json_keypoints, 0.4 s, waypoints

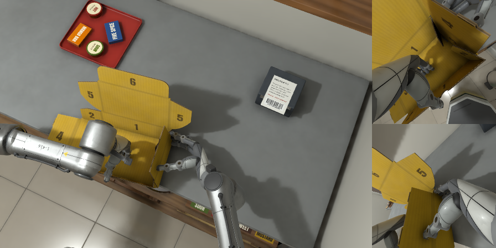R 639 -218 86, -22 96 -20, 90 12 -41, 104, tips 9 -8 133, 26 118 133, 6 121 133, -11 113 131. L 540 -96 49, -51 1 -86, -86 -3 51, 94, tips 11 -4 134, 25 -113 135, 3 -115 134, -11 -113 131. Base. Camera 326 -431 1253, 33 16 -93, 42 -91 -1
{"right": {"points": [665.5, -332.5, 110.1, 583.6, -225.2, 111.4, 695.3, -210.5, 60.4], "thumb": [9.1, -7.9, 133.1], "index": [25.5, 118.2, 132.6], "middle": [5.7, 121.0, 133.2], "ring": [-11.4, 113.2, 131.3]}, "left": {"points": [601.7, -96.9, 151.9, 491.4, -97.8, 77.8, 589.5, -94.8, 19.6], "thumb": [10.9, -3.8, 134.0], "index": [25.0, -113.1, 134.6], "middle": [2.6, -115.2, 133.8], "ring": [-11.4, -113.2, 131.3]}, "base": [0.0, 0.0, 0.000]}

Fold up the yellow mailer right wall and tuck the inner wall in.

{"right": {"points": [665.9, -303.9, 94.8, 591.3, -192.8, 90.9, 702.3, -183.2, 49.5], "thumb": [9.1, -9.9, 133.1], "index": [23.6, 99.4, 138.2], "middle": [6.7, 101.5, 136.4], "ring": [-11.4, 113.0, 131.4]}, "left": {"points": [603.6, -97.2, 136.3, 486.6, -97.8, 70.5, 586.6, -96.8, 3.1], "thumb": [11.4, -8.1, 134.2], "index": [25.5, -113.5, 134.7], "middle": [8.8, -136.6, 129.4], "ring": [-11.3, -113.3, 131.3]}}
